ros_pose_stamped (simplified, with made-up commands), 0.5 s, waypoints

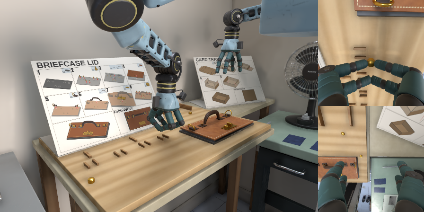R 394 -239 218, 0 1 -100, 1 -100 -1, 112, tips 19 -66 131, 19 66 131, -19 66 131, -19 -66 131. L 344 213 52, 0 6 -100, -100 0 0, 10, tips 19 13 108, 19 -13 108, -19 -6 108, -19 6 108. Base. Camera -135 660 314, 72 -64 -26, -67 -75 -1
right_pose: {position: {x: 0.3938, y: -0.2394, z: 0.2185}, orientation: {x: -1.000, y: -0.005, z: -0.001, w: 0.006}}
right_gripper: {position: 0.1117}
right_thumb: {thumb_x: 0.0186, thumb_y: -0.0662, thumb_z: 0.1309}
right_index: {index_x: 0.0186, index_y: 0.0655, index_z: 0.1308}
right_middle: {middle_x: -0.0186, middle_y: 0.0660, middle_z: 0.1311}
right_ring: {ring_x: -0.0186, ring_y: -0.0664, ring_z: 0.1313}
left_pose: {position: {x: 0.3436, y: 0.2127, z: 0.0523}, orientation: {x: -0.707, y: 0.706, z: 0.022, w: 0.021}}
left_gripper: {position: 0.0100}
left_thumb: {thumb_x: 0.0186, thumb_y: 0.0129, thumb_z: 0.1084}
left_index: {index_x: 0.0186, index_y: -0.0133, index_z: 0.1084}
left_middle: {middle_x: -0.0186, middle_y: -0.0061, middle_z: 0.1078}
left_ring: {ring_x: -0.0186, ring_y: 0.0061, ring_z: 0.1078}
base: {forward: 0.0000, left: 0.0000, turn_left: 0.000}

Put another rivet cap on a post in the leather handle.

right_pose: {position: {x: 0.3938, y: -0.2403, z: 0.2182}, orientation: {x: -1.000, y: -0.005, z: -0.001, w: 0.006}}
right_thumb: {thumb_x: 0.0186, thumb_y: -0.0667, thumb_z: 0.1312}
right_middle: {middle_x: -0.0186, middle_y: 0.0663, middle_z: 0.1307}
right_ring: {ring_x: -0.0186, ring_y: -0.0669, ring_z: 0.1310}
left_pose: {position: {x: 0.3285, y: 0.0719, z: 0.0632}, orientation: {x: -0.703, y: 0.708, z: 0.049, w: 0.049}}
left_gripper: {position: 0.0000}
left_thumb: {thumb_x: 0.0186, thumb_y: 0.0110, thumb_z: 0.1067}
left_index: {index_x: 0.0186, index_y: -0.0087, index_z: 0.1059}
left_middle: {middle_x: -0.0186, middle_y: -0.0027, middle_z: 0.1055}
left_ring: {ring_x: -0.0186, ring_y: 0.0026, ring_z: 0.1055}
